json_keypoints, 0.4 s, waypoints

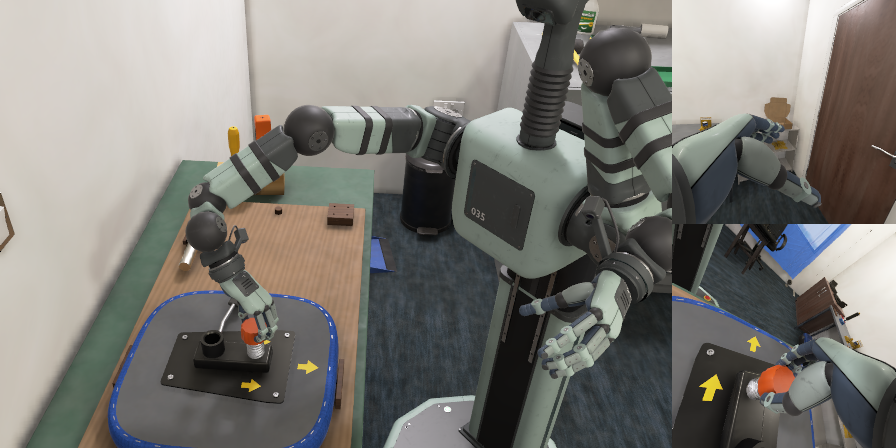R 548 -163 164, 2 0 -100, -32 95 -1, 37, tips 12 13 104, 18 60 105, 3 64 105, -11 59 102. L 434 310 469, 75 -47 -47, -61 -76 -23, 81, tips 13 10 103, 18 -89 104, 3 -89 105, -11 -90 102. Base. Camera 944 594 992, -49 -65 -58, -81 59 2
{"right": {"points": [544.9, -162.9, 284.0, 556.7, -190.0, 164.2, 538.7, -136.2, 163.8], "thumb": [11.6, 12.7, 104.4], "index": [18.0, 60.3, 105.1], "middle": [3.2, 64.0, 105.2], "ring": [-11.5, 59.4, 102.1]}, "left": {"points": [344.8, 366.0, 525.5, 403.5, 272.1, 457.2, 465.4, 348.1, 480.1], "thumb": [12.6, 10.3, 103.3], "index": [17.8, -89.0, 104.3], "middle": [3.3, -89.5, 105.3], "ring": [-10.6, -90.1, 102.1]}, "base": [0.0, 0.0, 0.000]}

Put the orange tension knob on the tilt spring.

{"right": {"points": [546.5, -155.8, 285.9, 540.4, -175.4, 165.8, 557.1, -136.9, 166.0], "thumb": [14.3, 35.8, 99.3], "index": [17.2, 50.4, 103.0], "middle": [3.7, 56.4, 103.5], "ring": [-10.8, 56.7, 101.4]}, "left": {"points": [343.8, 365.3, 525.8, 402.7, 271.4, 457.7, 464.5, 347.4, 480.6]}, "base": [0.0, -0.1, 0.000]}
